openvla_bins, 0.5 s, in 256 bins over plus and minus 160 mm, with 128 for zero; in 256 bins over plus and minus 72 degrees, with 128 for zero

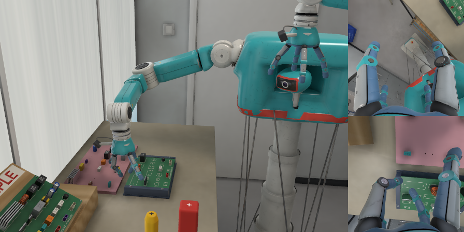R -168 193 1143, 5 96 29, 74 -23 64, 23, tips 0 -18 123, 94 0 110, 0 18 123, -92 0 112. L 346 -121 922, -2 93 36, -98 -8 17, 126, tips 0 73 123, 73 0 123, 0 -73 123, -73 0 123. Base. Camera 1512, 2 -93 -35

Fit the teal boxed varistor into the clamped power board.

87 142 134 129 68 103 46 128 128 128 128 128 128 128 128 128 128 128 128 128 128 128 128 128 128 255 128 128 128 128 128 128 128 128 128 128 128 128 128 128 128
